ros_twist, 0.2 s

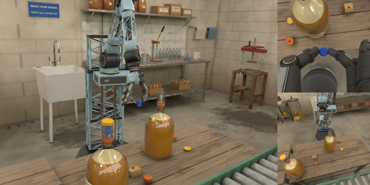R 679 11 992, 42 4 -91, 6 -100 -1, 20, tips 0 -23 175, 30 103 174, 0 20 177, -30 95 176. Camera 2020 -551 1428, -89 37 -26, 38 93 4

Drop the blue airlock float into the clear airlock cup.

twist: {linear: {x: 0.025, y: 0.028, z: 0.156}, angular: {x: -0.02, y: 0.04, z: 0.03}}
gripper: {position: 0.006}
thumb: {thumb_x: 0.000, thumb_y: 0.000, thumb_z: 0.000}
index: {index_x: 0.000, index_y: 0.000, index_z: 0.000}
middle: {middle_x: 0.000, middle_y: 0.000, middle_z: 0.000}
ring: {ring_x: 0.000, ring_y: 0.000, ring_z: 0.000}
